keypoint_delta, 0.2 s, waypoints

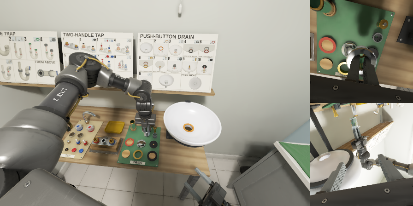R 162 563 176, -67 -16 73, -74 0 -68, 70. L -51 573 441, 0 100 4, 99 0 -12, 10. Base. Head 21 40. Camera 1473, 0 64 77, 100 0 0

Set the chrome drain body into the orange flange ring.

R500500500 L507447480508500498493500500 B500500500 E500500
